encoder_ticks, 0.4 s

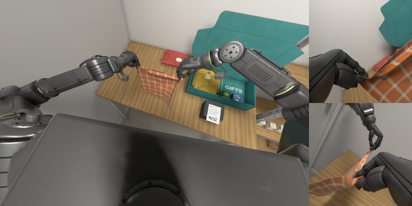R joints 62 48 -67 111 102 -57 -32, 439 -56 1092, -6 22 -97, 9 97 21, 0, tips 11 39 103, 19 42 105, 5 43 107, -10 38 102, -23 40 92. L joints 29 66 -45 136 20 -48 62, 477 166 1092, 38 -26 -89, -87 24 -44, 0, tips 10 -41 103, 19 -42 105, 1 -44 108, -11 -38 102, -23 -40 92. Torso joints 843. Base. Camera 112 11 1490, 40 7 -91, 18 -98 0
2759,2595,1289,3312,3211,1401,1680,0,11,39,103,19,42,105,5,43,107,-10,38,102,-23,40,92,2372,2799,1541,3598,2271,1501,2748,0,10,-41,103,19,-42,105,1,-44,108,-11,-38,102,-23,-40,92,843,0,0,2048

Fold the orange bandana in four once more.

2760,2596,1289,3312,3213,1398,1678,0,16,60,93,15,27,98,4,33,101,-10,38,102,-23,40,92,2374,2801,1541,3596,2273,1502,2745,0,15,-60,93,16,-29,99,4,-32,102,-11,-39,102,-23,-40,92,843,0,0,2048
